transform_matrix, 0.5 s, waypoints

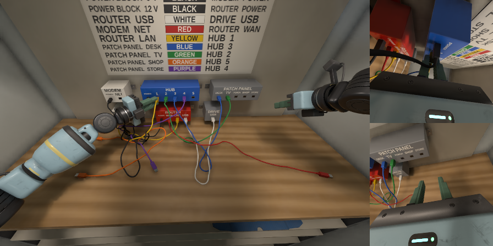R 584 -351 224, 77 8 -64, 9 -100 -1, 34. L 683 130 181, 70 -71 2, 1 3 100, 12. Base. Head 0 40. Camera 186 0 476, 77 0 -64, 0 -100 0
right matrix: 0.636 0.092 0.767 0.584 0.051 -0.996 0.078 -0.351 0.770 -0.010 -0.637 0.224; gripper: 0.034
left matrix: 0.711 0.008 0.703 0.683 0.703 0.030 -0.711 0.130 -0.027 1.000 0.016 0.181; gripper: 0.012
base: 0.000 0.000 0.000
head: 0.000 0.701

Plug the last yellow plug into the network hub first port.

right matrix: 0.637 0.092 0.766 0.586 0.051 -0.996 0.077 -0.350 0.769 -0.010 -0.639 0.223
left matrix: 0.703 0.011 0.711 0.696 0.710 0.029 -0.703 0.132 -0.029 1.000 0.013 0.180; gripper: 0.000
